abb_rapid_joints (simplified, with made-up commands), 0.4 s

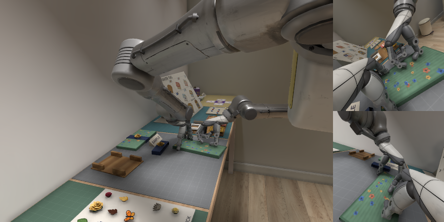R joints -13 45 -21 126 28 -44 36, 459 -284 21, 9 35 -93, 98 11 14, 12, tips 16 31 122, 18 71 124, 7 47 80, -11 44 71. L joints 81 5 -107 75 78 -15 10, 551 -253 19, 1 -7 -100, -7 100 -7, 98, tips 9 5 135, 25 -107 136, 6 -112 135, -11 -111 132. Torso joints 785. Camera 97 541 426, 55 -79 -27, -83 -56 -4
T_ROB_R: MoveAbsJ [-13.2,44.7,-20.6,126.2,27.9,-44.3,36.0], v10, fine, tool0;
T_ROB_R: g_MoveTo 11.7;
T_ROB_R: Set_thumb [16.4,30.8,122.0];
T_ROB_R: Set_index [18.1,70.6,124.0];
T_ROB_R: Set_middle [7.0,46.9,79.8];
T_ROB_R: Set_ring [-10.9,43.6,71.1];
T_ROB_L: MoveAbsJ [81.4,4.8,-107.2,74.7,78.1,-14.9,9.5], v10, fine, tool0;
T_ROB_L: g_MoveTo 98.1;
T_ROB_L: Set_thumb [9.5,4.6,134.6];
T_ROB_L: Set_index [24.6,-107.4,136.3];
T_ROB_L: Set_middle [6.2,-111.9,135.4];
T_ROB_L: Set_ring [-10.8,-110.8,131.6];
Set_torso [784.5];

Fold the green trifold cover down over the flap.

T_ROB_R: MoveAbsJ [-13.2,44.7,-20.6,126.2,27.9,-44.4,36.0], v10, fine, tool0;
T_ROB_R: g_MoveTo 11.8;
T_ROB_R: Set_thumb [16.0,30.1,122.6];
T_ROB_R: Set_middle [7.0,46.9,79.9];
T_ROB_L: MoveAbsJ [81.4,4.7,-107.4,74.6,78.3,-15.2,9.4], v10, fine, tool0;
T_ROB_L: g_MoveTo 103.7;
T_ROB_L: Set_thumb [7.1,22.4,126.5];
T_ROB_L: Set_index [24.9,-131.5,120.1];
T_ROB_L: Set_middle [6.3,-126.2,127.3];
T_ROB_L: Set_ring [-10.9,-126.0,123.0];
